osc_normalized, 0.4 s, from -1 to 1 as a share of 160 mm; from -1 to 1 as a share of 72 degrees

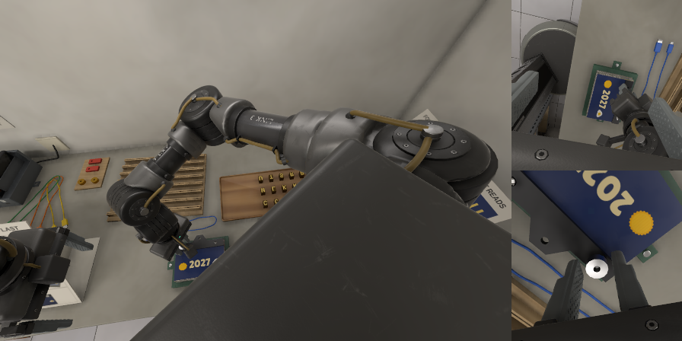R 383 -6 65, 0 0 -100, -41 91 0, 30. L 356 148 319, 0 0 -100, 81 -59 0, 110. Base. Head -44 56. Camera 102 -50 735, 40 -39 -83, -69 -72 0

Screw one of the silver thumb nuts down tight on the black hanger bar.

[0.002, -0.002, -0.003, 0.000, 0.000, 0.636, 0.46, 0.000, 0.000, 0.000, 0.000, 0.000, 0.000, -1.00, 0.000, 0.000, 0.000, 0.000, 0.000]
